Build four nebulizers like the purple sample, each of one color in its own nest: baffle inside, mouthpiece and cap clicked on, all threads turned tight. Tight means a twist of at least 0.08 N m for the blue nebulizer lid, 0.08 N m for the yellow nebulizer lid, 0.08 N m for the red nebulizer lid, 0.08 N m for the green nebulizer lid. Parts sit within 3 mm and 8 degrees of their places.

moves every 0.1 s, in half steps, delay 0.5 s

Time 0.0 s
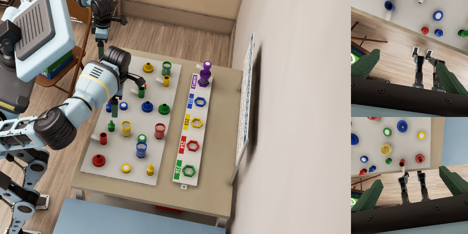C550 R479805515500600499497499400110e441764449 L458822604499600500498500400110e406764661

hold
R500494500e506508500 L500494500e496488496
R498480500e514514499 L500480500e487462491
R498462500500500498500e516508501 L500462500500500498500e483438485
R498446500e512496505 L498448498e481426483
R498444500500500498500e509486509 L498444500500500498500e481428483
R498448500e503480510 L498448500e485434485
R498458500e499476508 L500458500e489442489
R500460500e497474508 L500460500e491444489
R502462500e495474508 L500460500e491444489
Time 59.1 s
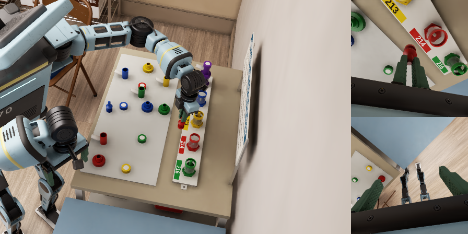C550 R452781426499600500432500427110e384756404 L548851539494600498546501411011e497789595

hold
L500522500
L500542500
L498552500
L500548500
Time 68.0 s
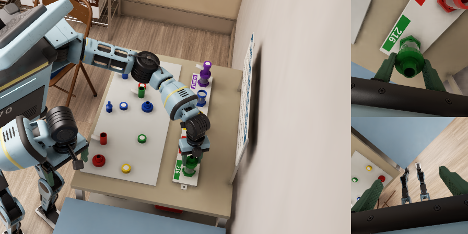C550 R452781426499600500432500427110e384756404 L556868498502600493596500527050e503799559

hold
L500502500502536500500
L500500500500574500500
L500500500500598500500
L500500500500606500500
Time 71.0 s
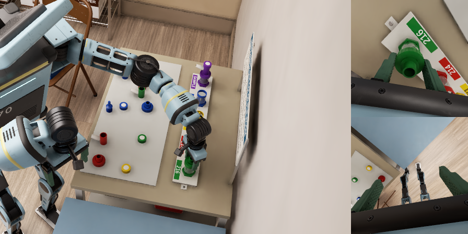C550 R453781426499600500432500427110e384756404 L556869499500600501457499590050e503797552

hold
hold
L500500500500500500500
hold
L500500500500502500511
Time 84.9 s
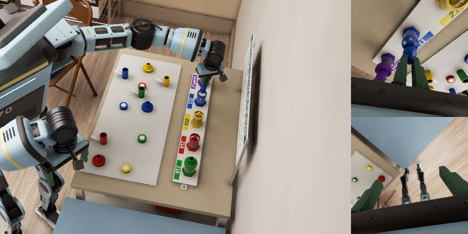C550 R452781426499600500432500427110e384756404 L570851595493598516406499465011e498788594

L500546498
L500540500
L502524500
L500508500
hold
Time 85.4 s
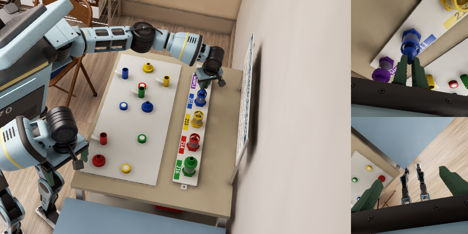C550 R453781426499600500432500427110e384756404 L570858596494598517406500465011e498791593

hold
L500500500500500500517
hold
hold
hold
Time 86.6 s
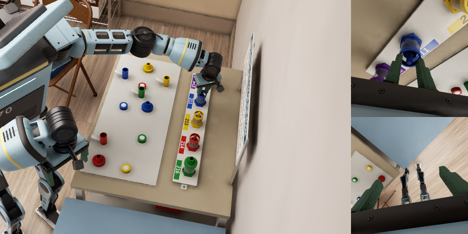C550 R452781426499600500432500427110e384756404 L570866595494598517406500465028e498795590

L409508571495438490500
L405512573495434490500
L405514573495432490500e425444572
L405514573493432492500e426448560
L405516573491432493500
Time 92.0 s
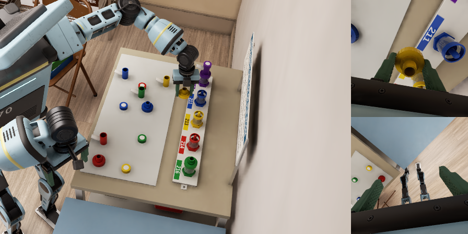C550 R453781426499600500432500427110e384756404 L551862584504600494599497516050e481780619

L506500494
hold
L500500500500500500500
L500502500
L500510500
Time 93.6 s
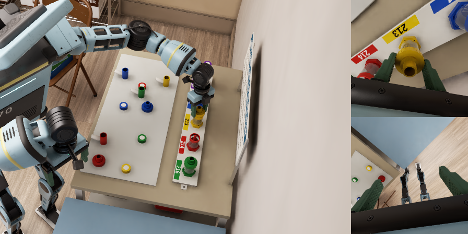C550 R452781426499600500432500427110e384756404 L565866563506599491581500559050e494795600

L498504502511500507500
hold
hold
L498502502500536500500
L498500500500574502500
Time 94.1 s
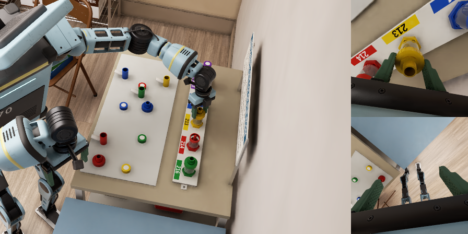C550 R452781426499600500432500427110e384756404 L566867563503600497581499558050e496797596

L498500500500596502500
L500500500500604500500
L498500502500608500500e500492502
L498500502502610500500
L500500502502610500500
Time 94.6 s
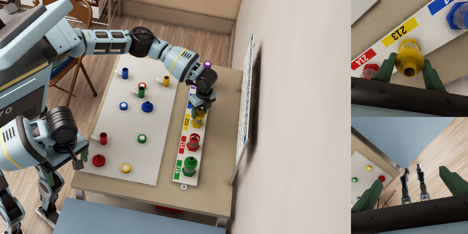C550 R452781426499600500432500427110e384756404 L566868563500600501587499550050e497798594

L500500502500610500500
L500500502500610500500
L500500502500608500500
L500500502502612500500
L500500502502610498500e504496500
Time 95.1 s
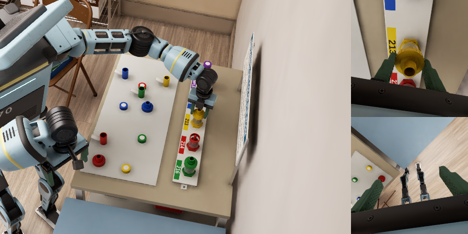C550 R452781426499600500432500427110e384756404 L565868563500600500591500458050e497797594

L500500502500608498500
L502500502500608500500
L502500502500610500500
L502500502500610500500
L502500500500612498500e502494500
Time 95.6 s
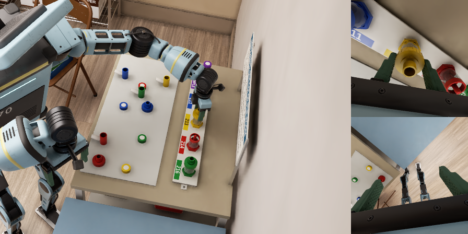C550 R452781426499600500432500427110e384756404 L565868563499600500522500402050e497798593

L500502500500610498500
L502500500500610498500
L502500500500610500500
L502500500502610500500
L500500500500610500500
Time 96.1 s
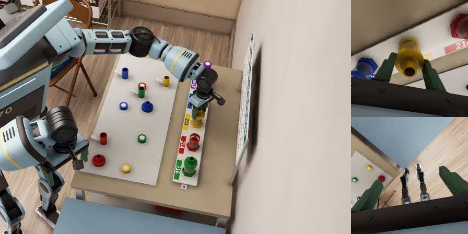C550 R452781426499600500432500427110e384756404 L565868563499600500429499430050e497798593

L500500500500610500500
L500500500500608500500e502494500
L500500500500610500500
L500500500500610500500
L500500500500602500500
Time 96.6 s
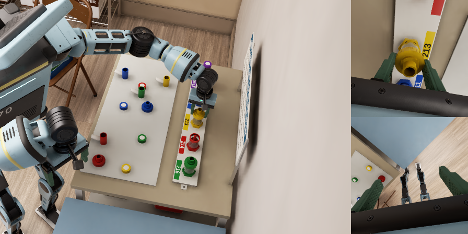C550 R453781426499600500432500427110e384756404 L565868563499600501406499534050e497797593

L500500500500586500500
L500500500500552500500
hold
L500500500502504500500
hold
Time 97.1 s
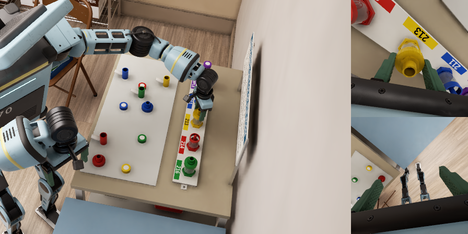C550 R452781426499600500432500427110e384756404 L566868563500600501479499598050e497797593

L500500500500500500500
hold
L500500502500500500511
hold
hold
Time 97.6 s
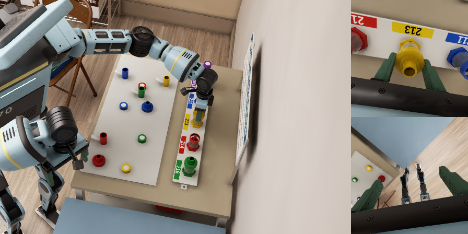C550 R452781426499600500432500427110e384756404 L566868563500600501520499598050e497797593

hold
L500500498500494500500
L498500498500462500500
L498500500500428500500
L500500500500404500500e500496500
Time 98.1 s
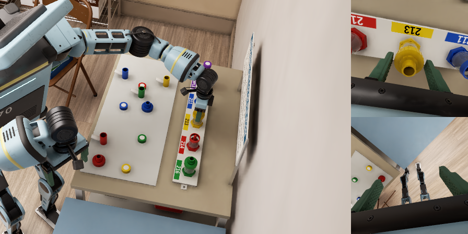C550 R452781426499600500432500427110e384756404 L566868563500600501521499598061e497797593

L500500500500392500500
L500500500500390500500
L498502500500388500500
L498502500500386500500
L500500500500388500500e500496500
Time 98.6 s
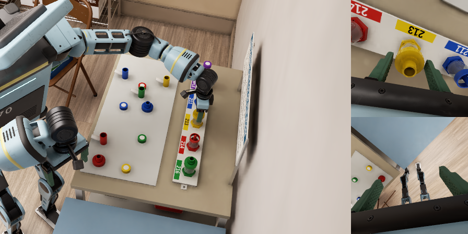C550 R452781426499600500432500427110e384756404 L565868563500600501494499600061e497797593

L500500500500388500500
L500498500500388500500
L500500500500388500500
L500500500500388500500
L500500500500386500500
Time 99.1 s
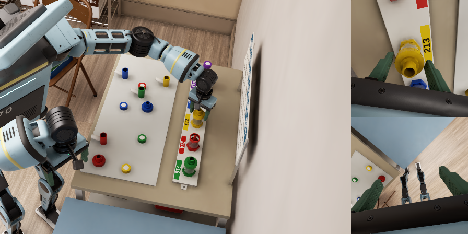C550 R452781426499600500432500427110e384756404 L565868563500600501411499547061e497797593

L500500500500388500500e500496500
L500500498500388500500
L500500500500388500500
L500502500500388500500
L500500500500386500500
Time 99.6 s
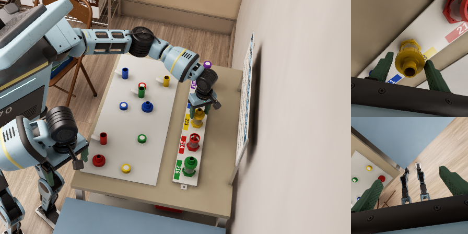C550 R452781426499600500432500427110e384756404 L565868563500600501415500448061e497797593

L500500500500388500500
L500500500500390500500e500496502
L500500500500396500500
L500498500500410500485
L500498500500446500500
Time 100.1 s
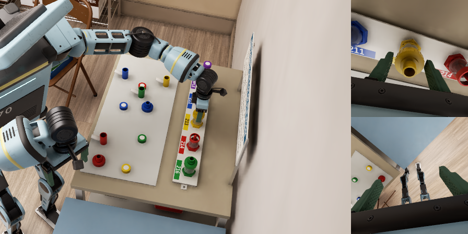C550 R452781426499600500432500427110e384756404 L565868563499600501503501400061e497798593

hold
hold
L500502500500506500493
L500502500500536500504
L500502500500570500500
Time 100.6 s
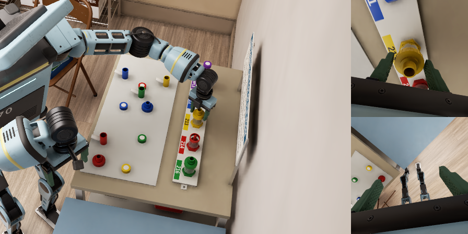C550 R452781426499600500432500427110e385756404 L565868563499600501579501439059e497798593

L500502500500594500500
L500502500500604500500
L500502500500610500500
L500502500500610500500e500494500
L500502500500610500500
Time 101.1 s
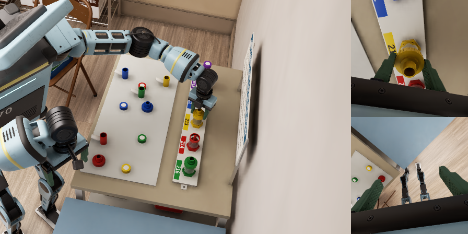C550 R452781426499600500432500427110e385756404 L565868563499600501582501443051e497798593

L500502500500608500500
L500502500500608500500
L500502500500608500500
L500502500500610500500
L500502500500610500500e502494500
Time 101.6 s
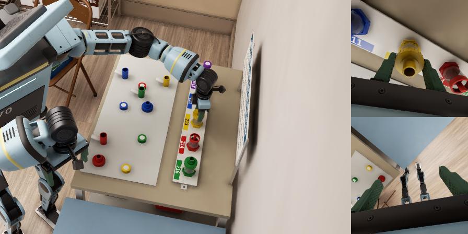C550 R452781426499600500432500427110e385756404 L565868563500600501512501401051e497798593

L500502500500610500500
L500502500500610500500
L500502500500608500500
L500502500500610500500
L500502500500610500500
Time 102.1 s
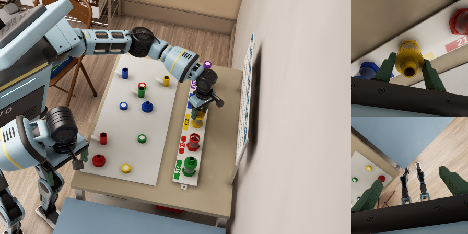C550 R452781426499600500432500427110e384756404 L565868563500600501416500445051e497798593

L500502500500608500500
L500502500500610500500e502496498
L500502500500608500500
L500502500500600500500
L500502500500588500500
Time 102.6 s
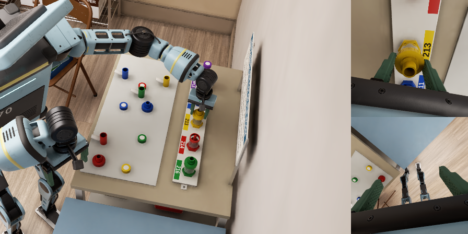C550 R452781426499600500432500427110e385756404 L565869563500600501406500533051e497797593

L500502500500554500500
hold
L500502500500508500500
hold
L500502500500504500517
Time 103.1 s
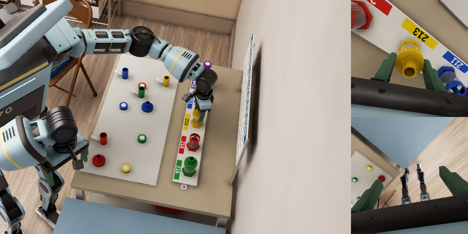C550 R452781426499600500432500427110e384756404 L565869563500600501484499599051e497797593

hold
hold
hold
hold
hold
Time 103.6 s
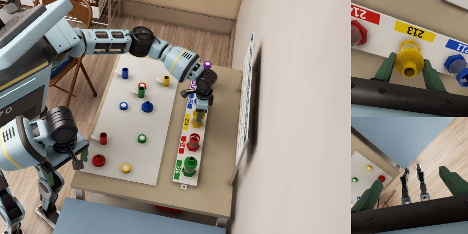C550 R452781426499600500432500427110e384756404 L565869563500600501507499600051e497797593

L500478500
L496460498500496500506
L479464490500484500500
L456482477500468500500
L435494463500448500500
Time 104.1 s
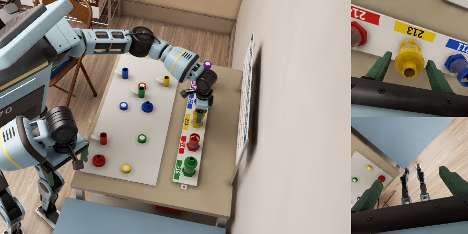C550 R452781426499600500432500427110e384756404 L565869563500600501508499600068e497797593

L420498454500436502500
L410502449500430502500
L408506449500426500500
L406508447500424500500e491488517
L404508445498424502500
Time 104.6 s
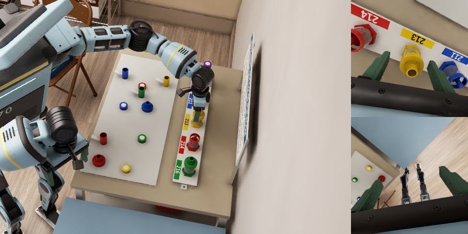C550 R452781426499600500432500427110e384756404 L559862559500600501492499600074e495794598

L406508447498426502500
L406512447500426502500
L408510445500426502500
L406510445500424500500
L406510447500424500500
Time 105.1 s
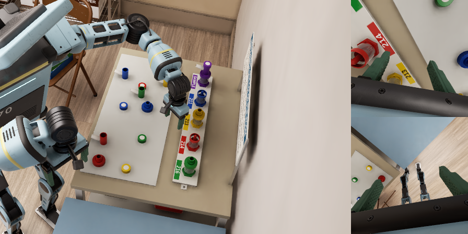C550 R452781426499600500432500427110e384756404 L535863545500600501432500573074e491791606

L408510447500426502500
L408510447500424502500
L406510447500424500500
L406510445500424500500
L401512443498422500500
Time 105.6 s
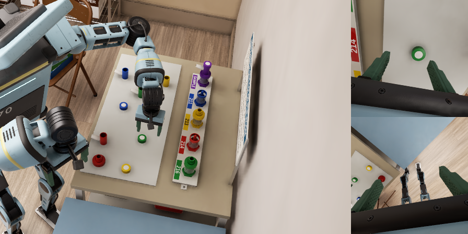C550 R452781426499600500432500427110e384756404 L512866532500600501402500520074e492794604

L401510443498420500500
L404510447500422502500e502558422
L422508456500438502500
L445506468500456500500
L471502484500476500500
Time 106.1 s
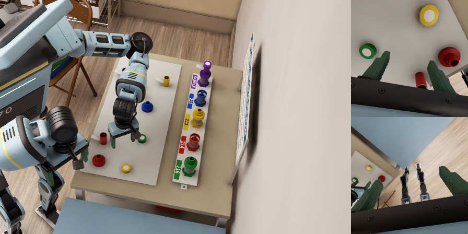C550 R452781426499600500432500427110e384756404 L484868516500600501416500446074e495804593

hold
hold
hold
L502528500
L502554500
